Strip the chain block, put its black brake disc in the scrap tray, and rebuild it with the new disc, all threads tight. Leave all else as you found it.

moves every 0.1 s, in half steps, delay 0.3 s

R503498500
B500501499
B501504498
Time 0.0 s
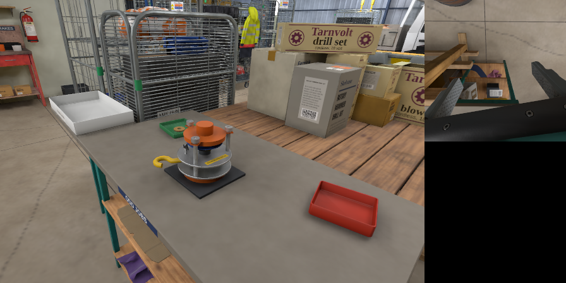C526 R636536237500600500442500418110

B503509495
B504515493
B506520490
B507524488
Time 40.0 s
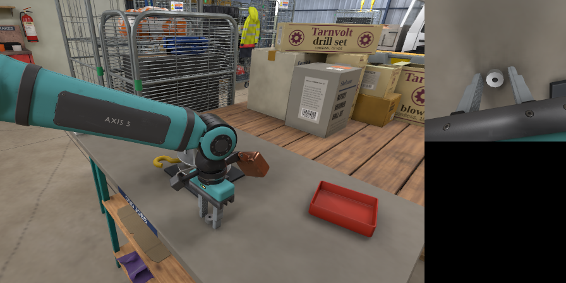C526 R498610368500600500434500575041

R507420536500562500500
R508422548500598500500
R512426558500616500500
R512428568500618500500
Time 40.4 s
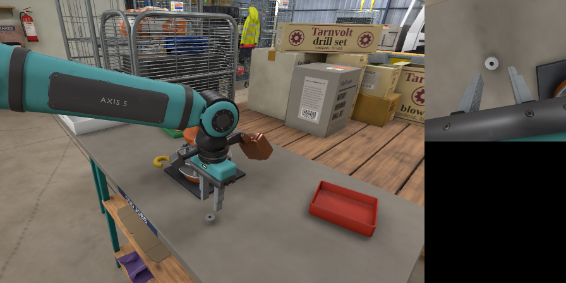C526 R498597371500600500440500580041

R516432578500618500500
R516432588500616500500
R519432598500614500500
R522432607500612500500
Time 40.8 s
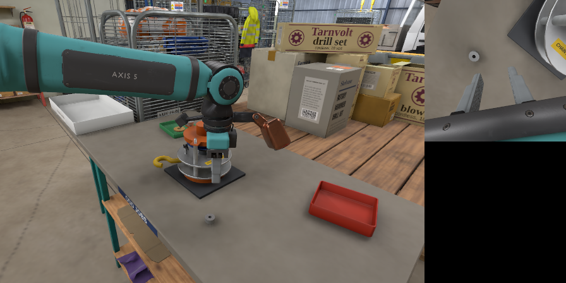C526 R501584382500600500507500600041

R522436614500614500500
R525438617500614500500
R524446616501614502500
R522462604501616502500
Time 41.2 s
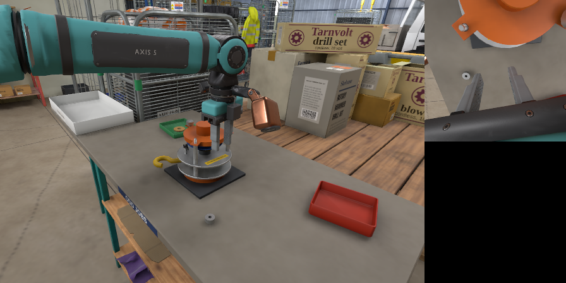C526 R505572400500600500572500570041

R517478590501614502500
R512502561501604502500
R507518536501586502500
R502518512501554502500
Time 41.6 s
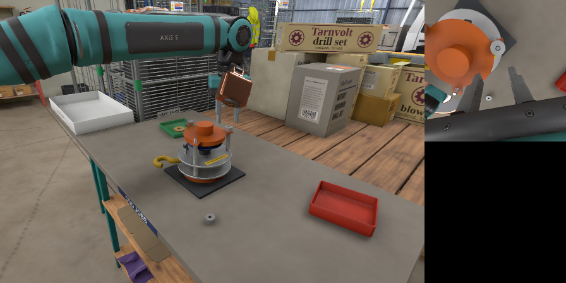C526 R510563421500600500600500503041

hold
hold
hold
R499520498
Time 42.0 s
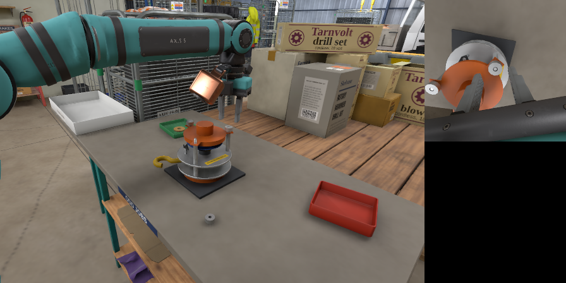C526 R511565427500600500590500456041

R499540498
R499546498499500498500
R499534498
R497518500
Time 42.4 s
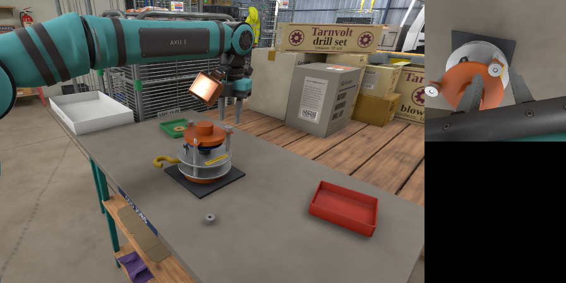C526 R511567427500600500590501456041

R497508500500498500472
R497502500500494500500
R499498498500482500500
R499498498500444500500
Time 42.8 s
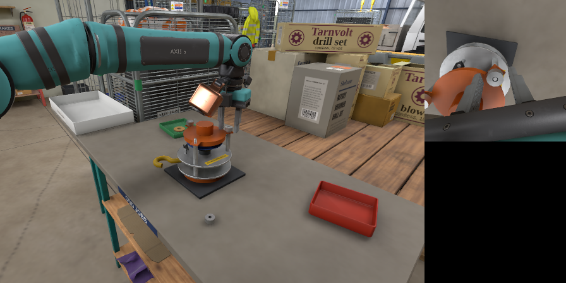C526 R511574427500600500590500456041

R499498498500406500500
R499498498500378500500
R499498498500372500500
R497498500500370500500
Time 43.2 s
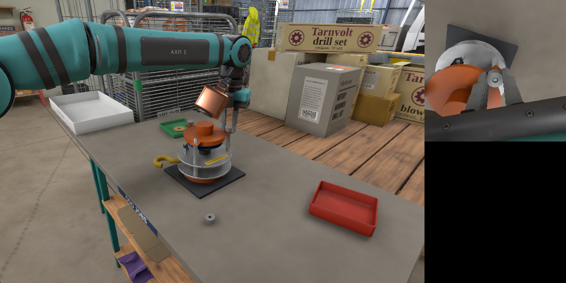C526 R511574427500600500597500476022

R497498500500370500500
R497498500500370500500
R497498500500372500500
R499498498500372500500
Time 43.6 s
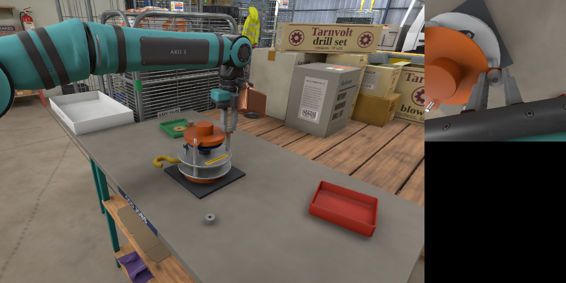C526 R511574427500600500584500554022

R499498498500370500500
R499498498500370500500
R497498500500370500500
R497498500500370500500
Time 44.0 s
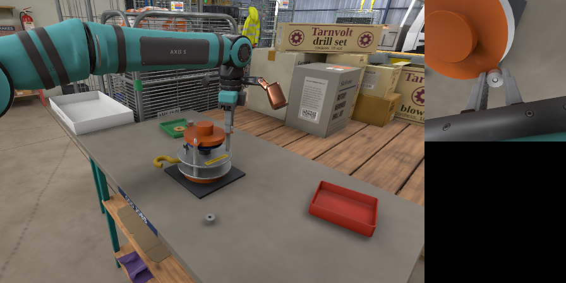C526 R511574427500600500518500598022

R497498500500370500500
R499498498500372500500
R499498498500372500500
R499498498500370500500
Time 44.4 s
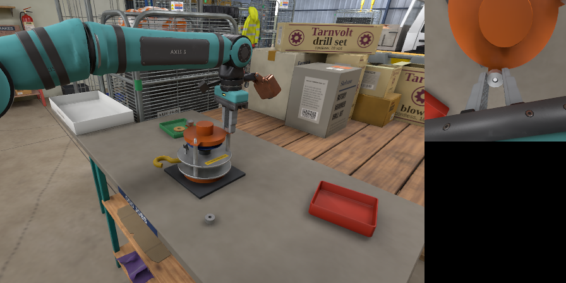C526 R511574427500600500439500579022

R499498498500370500500
R499498498500370500500
R499498498500372500500
R499498498500370500500
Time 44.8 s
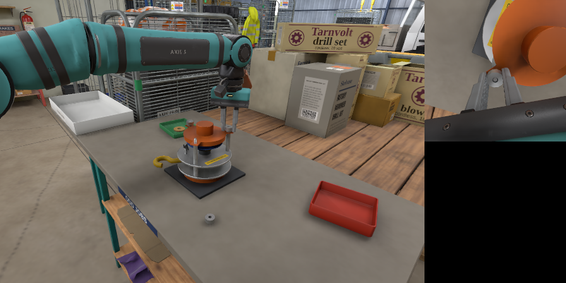C526 R511574427500600500400500509022

R499498498500370500500
R499498498500370500500
R499498498500372500500
R499498498500372500500
